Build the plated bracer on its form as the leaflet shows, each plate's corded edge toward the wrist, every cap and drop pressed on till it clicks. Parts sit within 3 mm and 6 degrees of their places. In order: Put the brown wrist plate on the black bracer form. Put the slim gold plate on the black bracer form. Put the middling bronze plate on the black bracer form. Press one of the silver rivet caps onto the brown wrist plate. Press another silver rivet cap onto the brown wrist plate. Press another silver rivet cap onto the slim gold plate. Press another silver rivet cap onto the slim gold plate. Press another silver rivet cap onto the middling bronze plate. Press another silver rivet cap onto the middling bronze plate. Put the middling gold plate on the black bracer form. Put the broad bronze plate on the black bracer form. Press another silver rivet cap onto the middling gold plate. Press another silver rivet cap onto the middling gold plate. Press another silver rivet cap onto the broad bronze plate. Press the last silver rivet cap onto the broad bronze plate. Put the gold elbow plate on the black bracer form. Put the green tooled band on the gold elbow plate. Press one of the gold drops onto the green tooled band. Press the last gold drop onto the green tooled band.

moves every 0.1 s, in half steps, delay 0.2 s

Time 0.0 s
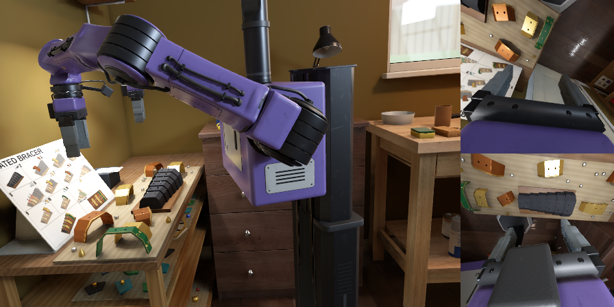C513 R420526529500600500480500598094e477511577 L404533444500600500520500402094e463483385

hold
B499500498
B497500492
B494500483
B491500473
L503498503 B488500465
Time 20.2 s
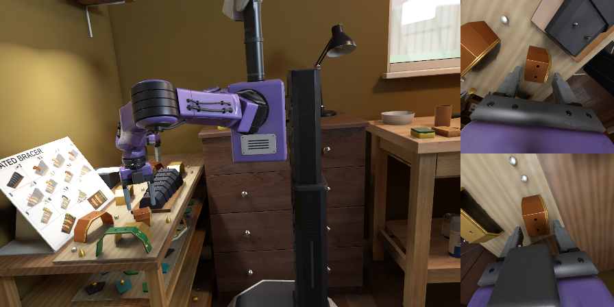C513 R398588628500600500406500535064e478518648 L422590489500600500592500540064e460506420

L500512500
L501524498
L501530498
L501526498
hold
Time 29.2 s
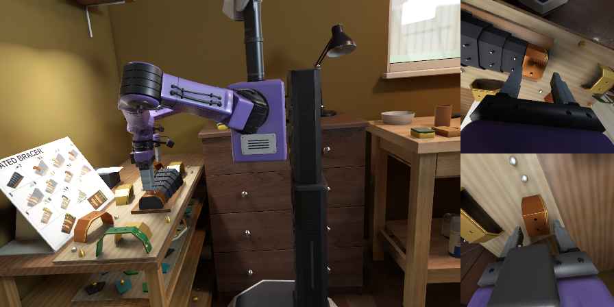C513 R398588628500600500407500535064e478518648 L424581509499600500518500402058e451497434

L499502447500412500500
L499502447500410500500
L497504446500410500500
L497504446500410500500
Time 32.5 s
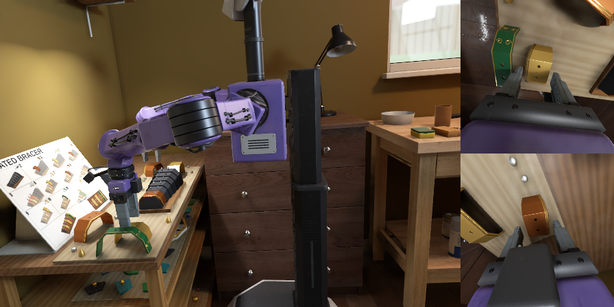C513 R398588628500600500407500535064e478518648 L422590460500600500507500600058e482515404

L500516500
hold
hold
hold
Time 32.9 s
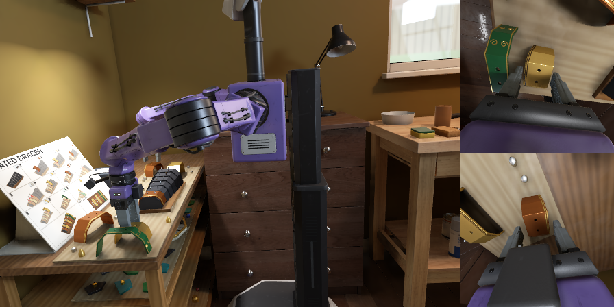C513 R398588628500600500406500535064e478518648 L422594460500600500507500600058e481515405

L500500500500500500480
hold
hold
hold
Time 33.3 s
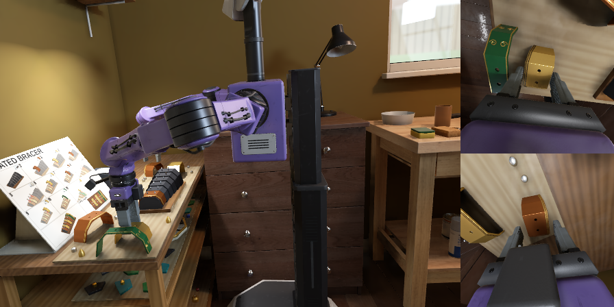C513 R398588628500600500406500535064e478518648 L422594460500600500507500600048e481515405

L500502500500500500491
L499496502500500500495
L500486506
L501470523
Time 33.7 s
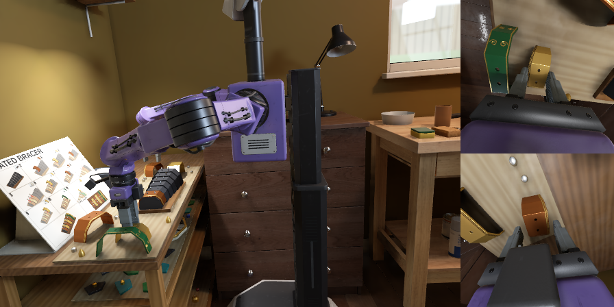C513 R398588628500600500406500535064e478518648 L422594460500600500507500600037e481515405

L502470524
hold
hold
hold
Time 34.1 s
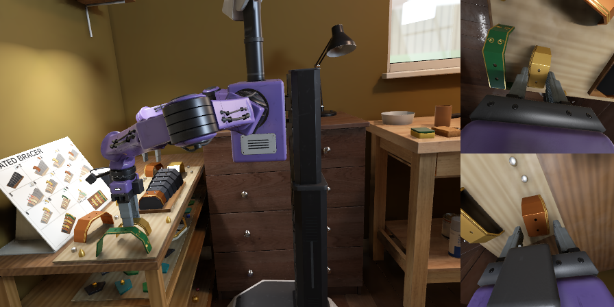C513 R398588628500600500407500535064e478518648 L422590463500600500507500600038e480514405

L500500500
L500498500
L499492502
L501482511
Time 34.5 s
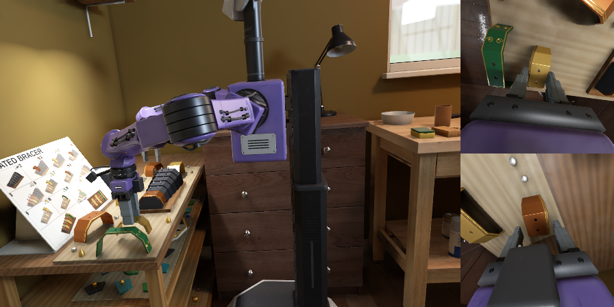C513 R398588628500600500406500535064e478518648 L422590463500600500507500600038e479514406

L503466528
L505454554
L505450586
L506450614
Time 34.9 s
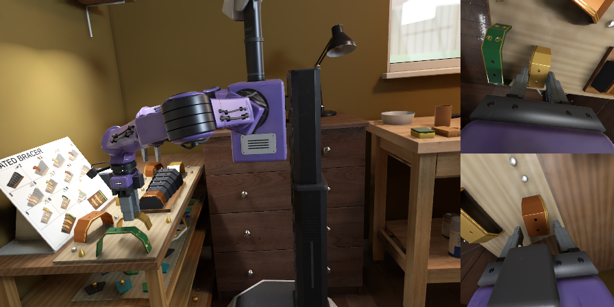C513 R398588628500600500406500535064e478518648 L422586466500600500507500600038e478512407

L509454630
L509458638
L510462640
L511468643502498501500
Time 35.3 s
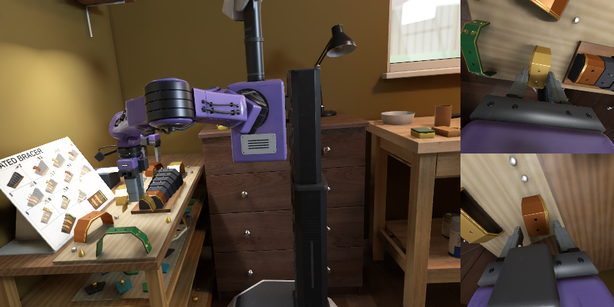C513 R398588628500600500407500535064e478518648 L423578485500600499507501600038e466504416

L511474645
L511486643
L509502632
L509520611
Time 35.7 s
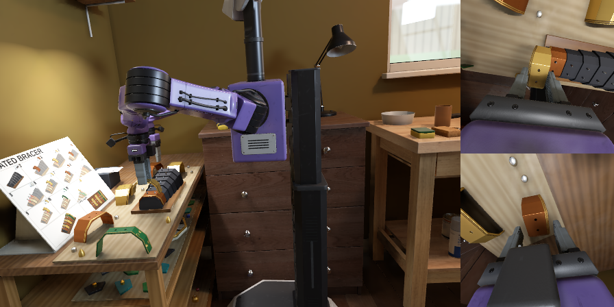C513 R398588628500600500406500535064e478518648 L424573508500600499506501600038e453498432

L506538578
L503548547
L501548522
L499538508
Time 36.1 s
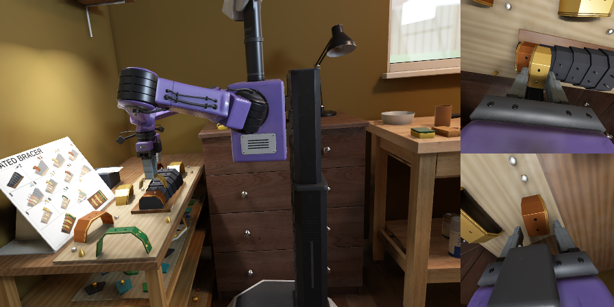C513 R398588628500600500407500535064e478518648 L425578522500600499506501600038e445499445

L499524502
L500514500500500500500
hold
hold
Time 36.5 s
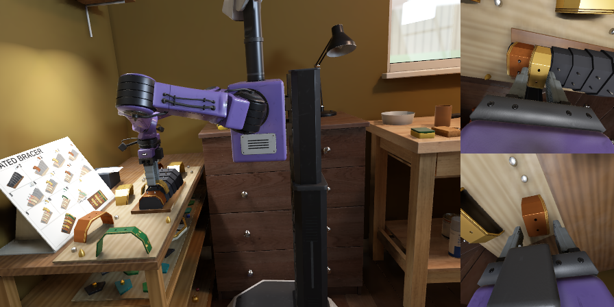C513 R398588628500600500406500535064e478518648 L425583523500600500506500600038e444502446

hold
L500510500
R500502500 L502516501499498502500
R501512498 L502520501
R501524498 L500518500
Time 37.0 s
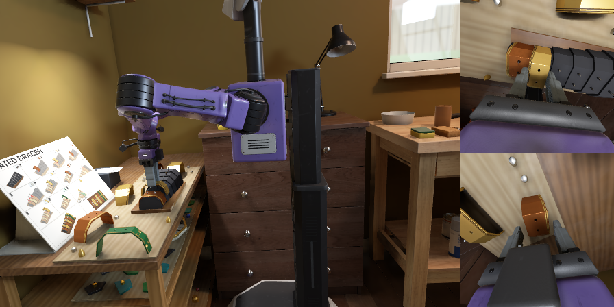C513 R398588628500600500407500535064e478518648 L425584523500600500506500600038e444502446

R501528498 L500514500
R501526498 L500510500
L500508500
R500508500500500500474 L500504500500500500516
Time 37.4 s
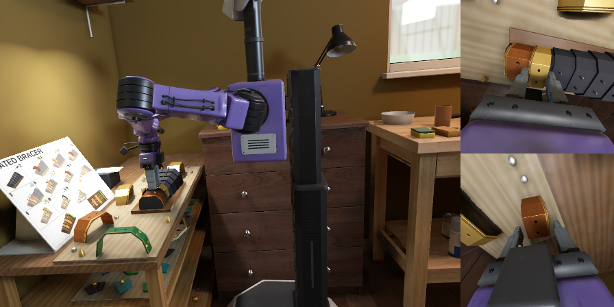C513 R398591628500600500406500535064e478519648 L425587524499600499505501600038e443503447

hold
hold
hold
R499504502500500500494
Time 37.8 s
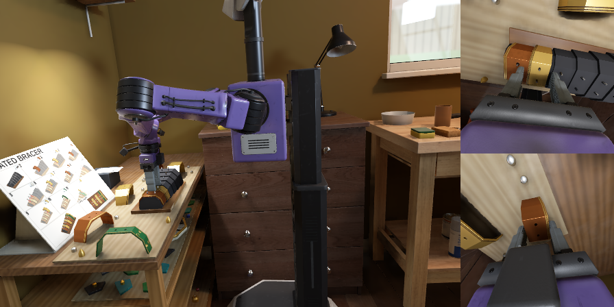C513 R398592627500600500406500535044e478519647 L425587523499600500505500600053e443503447

hold
R500502500
R500492500 L499496502
R501478496500498500490 L500486500
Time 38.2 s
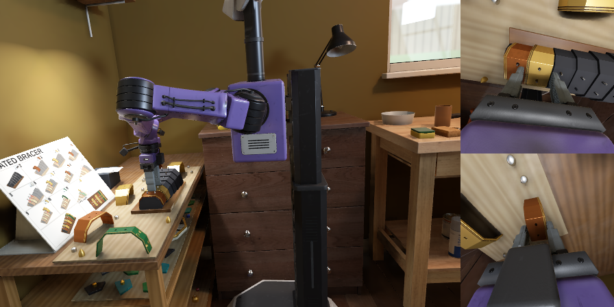C513 R398592627500600500406500535038e478519647 L425587523499600500505500600053e443503447

R504452482500488500500 L495468496500492500500
R510432463500478500503 L491454491500484500486
R510442463500478500500 L491460491500484500500
hold
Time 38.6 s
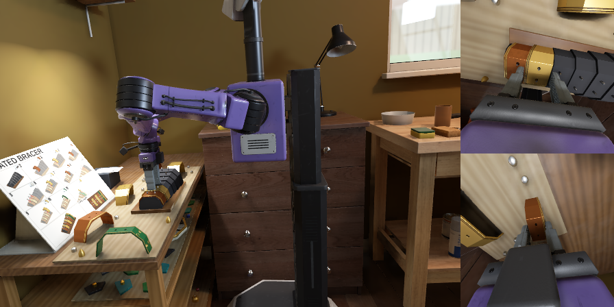C513 R399588626500600500405500533035e478516648 L424584523500600500503500600051e444502446

R504488489
hold
hold
hold
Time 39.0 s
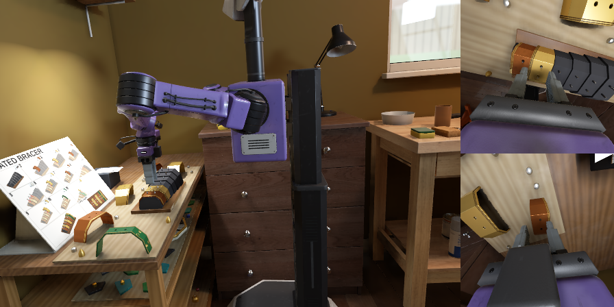C513 R400583622500600500403500525038e479514648 L423580522500600500497500600040e445501445

R499498504500502500500 L499496497500498500500
R497500509500504500500 L495494496500492500500
R496508518500508500500 L487492489500478500500
R495518521500510500526 L475494479500462500486
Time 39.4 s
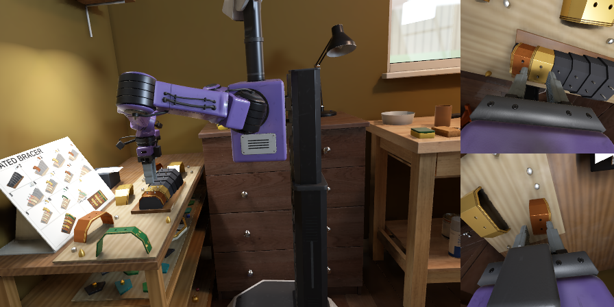C513 R400582622500600500403500525038e479514648 L423580522500600499497501600040e445500445

R496526518500510500500 L464500469500444500500
R497530509 L455506459500428500500
R499526504 L448514455500418500500
R499518502 L446516454500414500500
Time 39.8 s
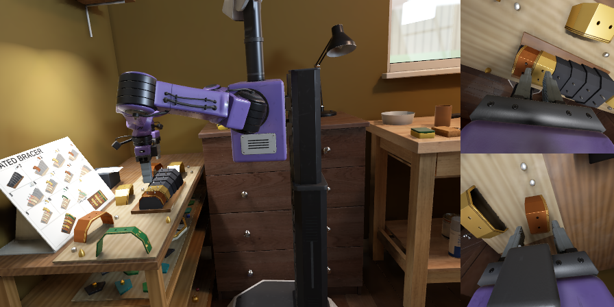C513 R399585625500600500405500530064e478516648 L419579519500600500475500597026e446501442

L444518454500412500500
L444520454500412500500
L444526452500414500500
L446534452500414500500
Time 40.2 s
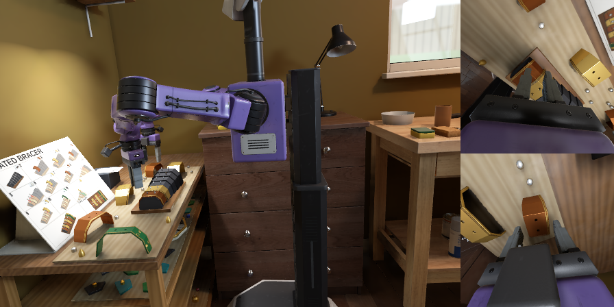C513 R399588626500600500405500531064e478516648 L411582512500600500434500575026e446504439

L446542454500414500500
L448550455500418500500
L456554462499430502500
L466552470499446502500
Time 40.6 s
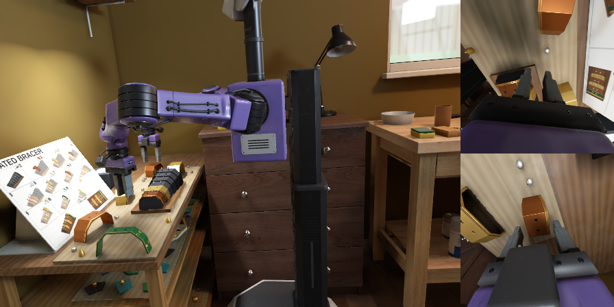C513 R399588626500600500405500531064e478516648 L402587504501600500407501536026e446509437

L479546482499466502500
L489538490500482500500
L497528497
L498516499
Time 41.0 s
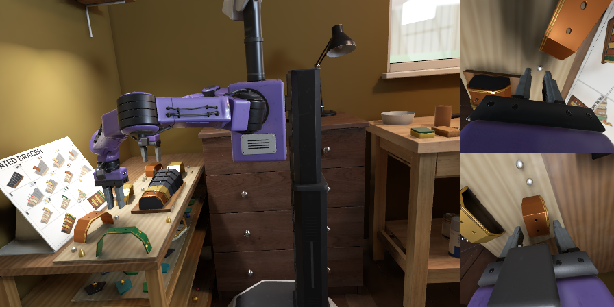C513 R399588626500600500405500531064e478516648 L397596499500600500400500507026e446513437

L500508500
hold
hold
hold
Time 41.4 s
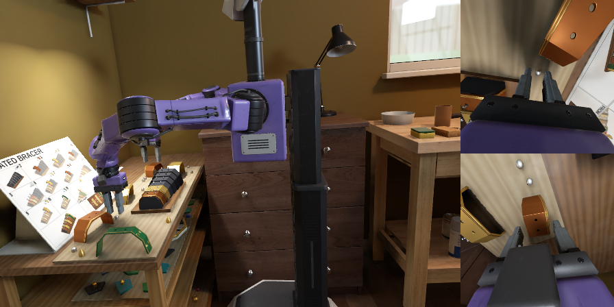C513 R399588626500600500405500531064e478516648 L396598499501600500400501506026e445514438

R500514500
R501524498
R501530498
R500524500
R500516500
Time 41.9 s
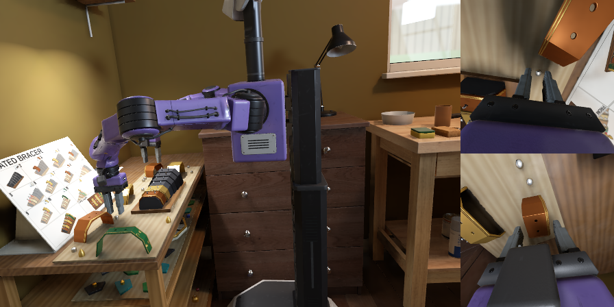C513 R399590626500600500405500531064e478517647 L397598499501600500400501506026e445514438

R500508500500500500473
hold
hold
hold
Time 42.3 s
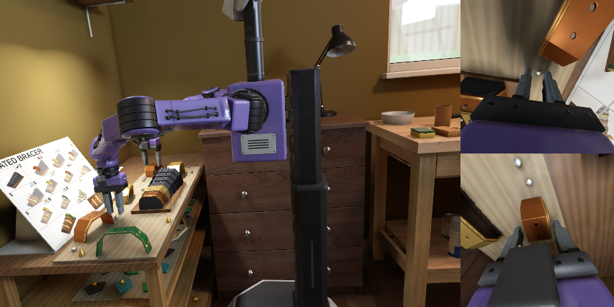C513 R399593626500600500405500531052e477518647 L397598499501600500400501506026e445514438

hold
hold
hold
hold
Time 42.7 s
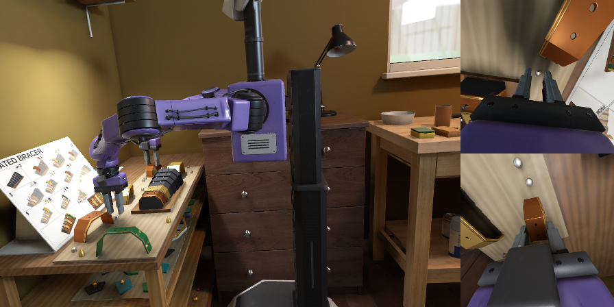C513 R399593626500600500405500531039e477518647 L397598499501600500400501506026e445514438

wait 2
R500500500
R500492500
R501480496
R503454484500492500500e507486504
R510434465500480500500e507478504
R518424434500462500500e506472502
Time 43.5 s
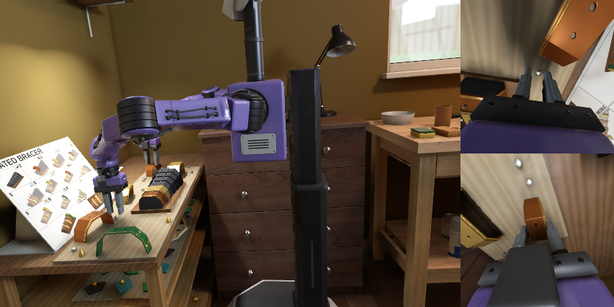C513 R399590625500600500405500530039e478517647 L396598499501600500400501506026e445514438

R525426407500446500500e503474499
R532432384500434500500
R535436370500426500500
R537440365500422500500
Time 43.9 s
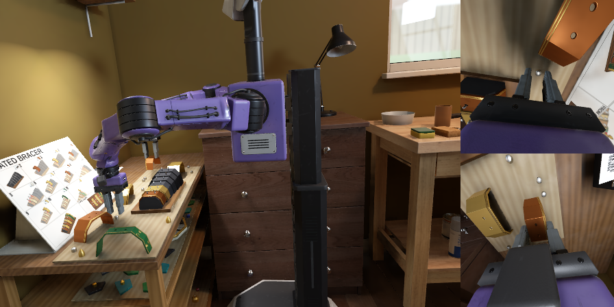C513 R402578612500600500400500505039e478513647 L397598499501600500400501506026e445514438

R538442361501420498500e471476467
R538446361501420498500e467480461
R539450359501420498500e462484456
R539466359500418500500e458492450
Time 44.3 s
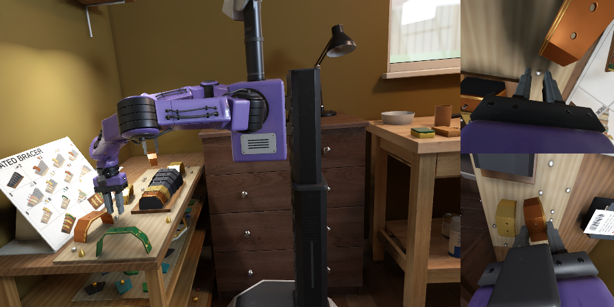C513 R409569591500600500407500463039e474509643 L397599499501600500400501506026e445514438

R539482357500418500500
R541498353498416499500
R541506353498416499500e449510426
R541512351498416499500e448520417
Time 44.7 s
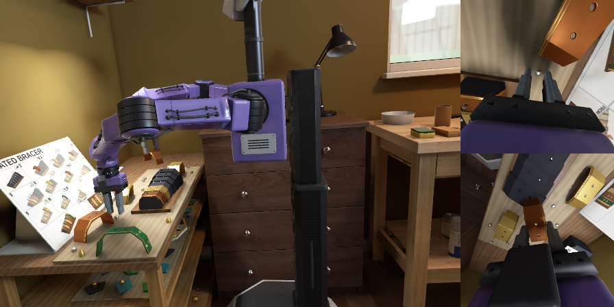C513 R415565568500600501433500426039e467507634 L397598499501600500400501506026e445514438

R541518353500416500500e450528411
R537532365500424500500
R531546384498434499500
R524562417498452499500
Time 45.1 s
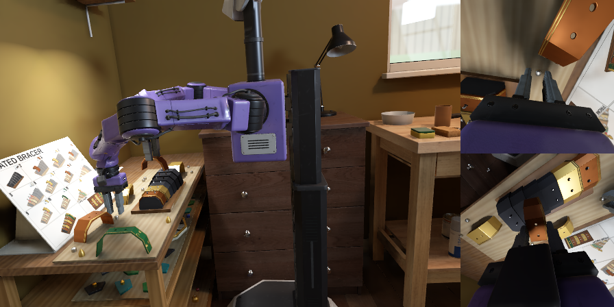C513 R422568545500600501473501404039e459511620 L396598499501600500400501506026e445514438

R515570450497470501500e484554465
R506564477
R503552492
R501534498
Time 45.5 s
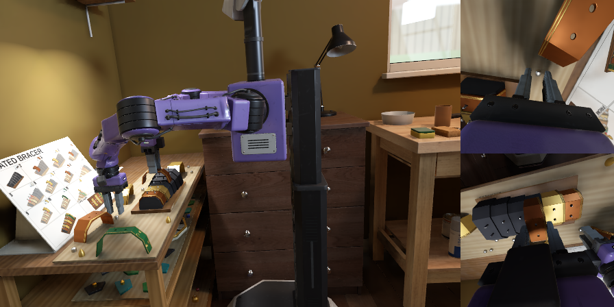C513 R425578534500600500495500400039e456518612 L396598499501600500400501506026e445514438

R501520498500500500500
R500510500
hold
hold
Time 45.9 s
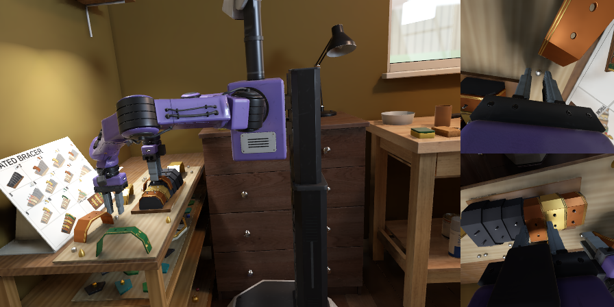C513 R425582534500600500495500400039e456521612 L396599499501600500400501506026e445514438

hold
R502508501
R504516501498500499500 L500502500
R504518501 L497510501
R502516501 L496520501
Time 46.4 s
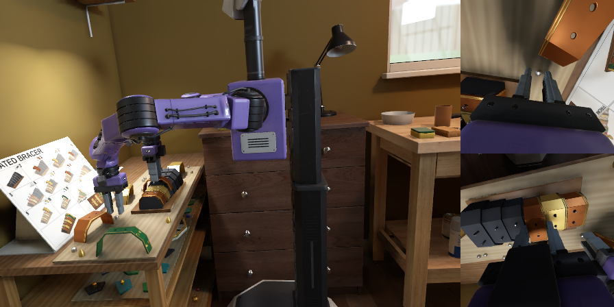C513 R425583534500600500495500400039e456521612 L397598499501600500400501506026e445514438

R502512501 L496524501
R500510500 L498524499
R500506500 L500518500
R500504500500500500515 L499510502501500503483
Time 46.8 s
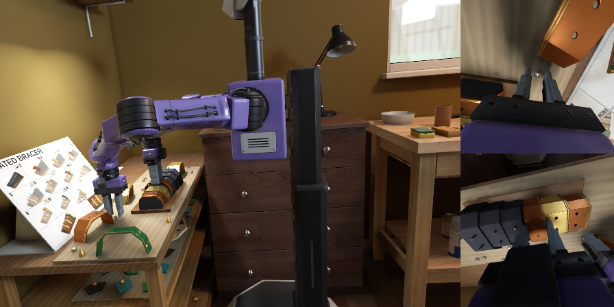C513 R425585534501600499495499400039e456523612 L396601499501600500400501506026e445515439

L499506502
hold
hold
R499500502 L502500501
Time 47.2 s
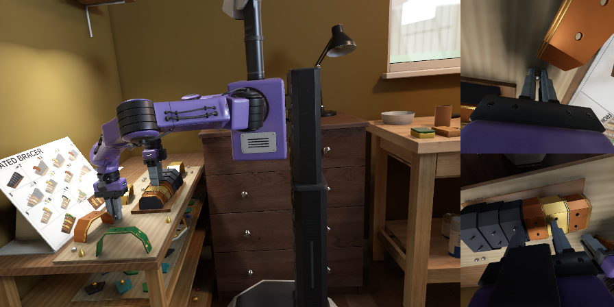C513 R425586534500600499495499400054e456523612 L396603499500600500400500506013e445516439

R499490502 L502496501
R499474504500502500500 L504486501499500497490
R496450513500510500500e502472513 L515462507
R488434530500520500486e507462523 L528438516e504482493
R475440563500540500500e515462543 L550416527e511460485
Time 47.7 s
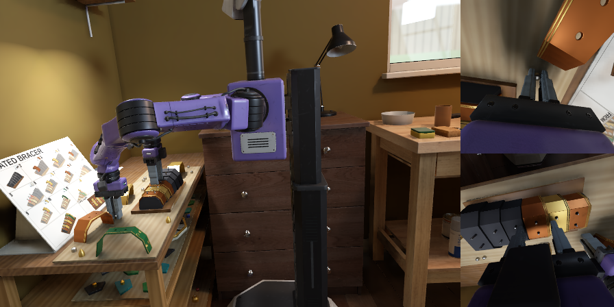C513 R425583535500600499494499400054e456521613 L396601499500600500400500506012e445515438

R460458594500558500486e524468561 L568406536500500500500e514454484
R447480619500574500500e531476572 L584408545e515446486
R443496633500582500500e535484573 L595420549
R442508637501586498500e535490566 L594440548
